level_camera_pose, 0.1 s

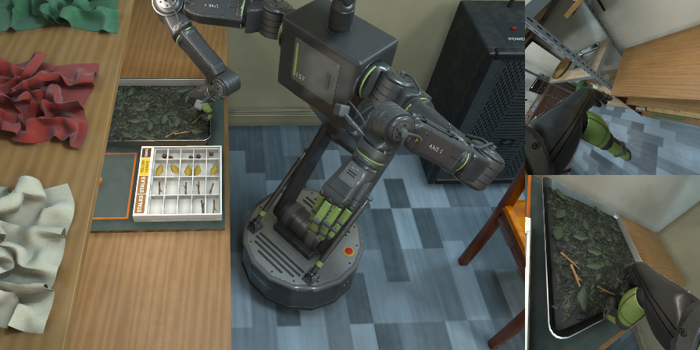R -151 1178 1232, -1 100 3, -77 -3 63, 6, tips 18 32 106, 18 63 107, 7 44 74, -10 40 66, -21 39 60. L 182 846 617, 0 100 0, 72 0 69, 96, tips 15 12 123, 21 -106 124, 4 -106 125, -13 -107 122, -28 -104 102. Base. Camera 1231, 4 77 64, 100 -5 0
R462795558499600503423497563006t500500500i500500500m500500500r500500500l500500500 L545711404500600500572500569096t500500500i500500500m500500500r500500500l500500500 B500500500

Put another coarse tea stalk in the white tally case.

R462795560498600502424497565006t500499500i500499500r500501500 L545712404500600500572500569096
